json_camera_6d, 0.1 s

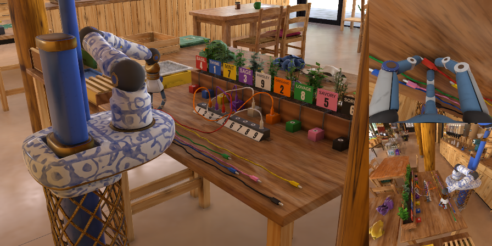R -140 -68 1939, 2 91 40, 67 29 -69, 30, tips 0 -31 146, 17 9 146, -17 10 147. Base. Camera 1505, -4 -92 -38
{"arm": {"position": [-0.140, -0.068, 1.939], "rotation": [0.744, -0.282, 0.606, 0.668, 0.291, -0.685], "gripper": 0.030, "thumb": [0.000, -0.031, 0.146], "index": [0.017, 0.009, 0.146], "middle": [-0.017, 0.010, 0.147]}, "base": [0.000, 0.000, 0.000]}

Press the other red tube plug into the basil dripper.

{"arm": {"position": [-0.140, -0.063, 1.941], "rotation": [0.744, -0.282, 0.605, 0.668, 0.290, -0.686], "gripper": 0.030, "thumb": [0.000, -0.030, 0.146], "index": [0.017, 0.009, 0.146], "middle": [-0.016, 0.010, 0.147]}, "base": [0.000, 0.000, 0.000]}
